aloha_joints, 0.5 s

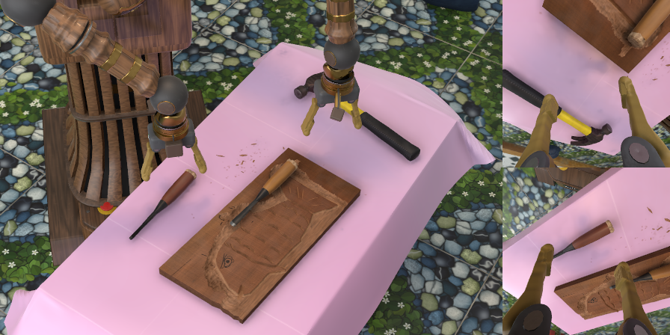R joints 107 -13 46 80 122 49 -106, 423 76 100, -1 0 -100, 0 100 0, 100. L joints 130 26 -19 114 -2 -11 -30, 347 431 86, 0 0 -100, 0 -100 0, 100. Torso joints 107. Camera 1546 -22 1386, -64 15 -75, 20 98 2
[2.266, 0.455, -0.331, 1.985, -0.030, -0.187, -0.526, 1.00, 1.872, -0.234, 0.802, 1.391, 2.128, 0.861, -1.844, 1.00, 0.107]

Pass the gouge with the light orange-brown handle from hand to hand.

[2.311, 0.492, -0.299, 2.047, -0.128, -0.084, -0.637, 0.60, 1.810, -0.186, 0.855, 1.275, 2.262, 0.989, -1.835, 0.60, 0.107]
